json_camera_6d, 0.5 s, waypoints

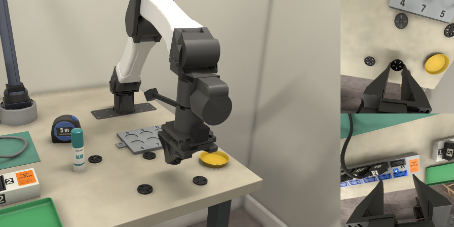R -501 92 539, -2 93 37, 88 -16 45, 75. L 8 93 775, -7 90 42, 87 -15 47, 31. Camera 1230, 4 -92 -38
{"right": {"position": [-0.501, 0.092, 0.539], "rotation": [-0.479, -0.336, 0.811, 0.877, -0.158, 0.453], "gripper": 0.075}, "left": {"position": [0.008, 0.093, 0.775], "rotation": [-0.488, -0.398, 0.777, 0.870, -0.153, 0.468], "gripper": 0.031}}

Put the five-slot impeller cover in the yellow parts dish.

{"right": {"position": [-0.501, 0.092, 0.539], "rotation": [-0.479, -0.336, 0.811, 0.877, -0.158, 0.453], "gripper": 0.075}, "left": {"position": [0.085, 0.070, 0.820], "rotation": [-0.489, -0.404, 0.773, 0.869, -0.144, 0.474], "gripper": 0.027}}
